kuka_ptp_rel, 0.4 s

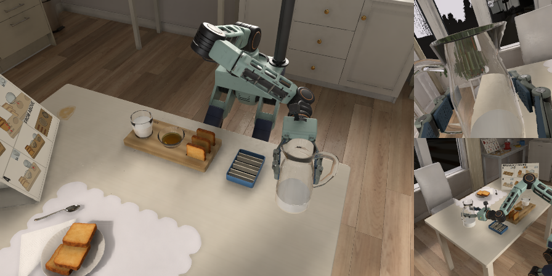R joints 8 66 72 109 22 -79 116, 651 367 978, 97 20 -13, 20 -98 -6, 87. Torso joints 238. Base. Camera 1265 389 1646, -66 -30 -68, -41 91 -1

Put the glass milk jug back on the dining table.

PTP_REL {A1 -5.86, A2 3.61, A3 -3.31, A4 -7.30, A5 -3.55, A6 8.78, A7 -3.91}
GRIP(69.5)
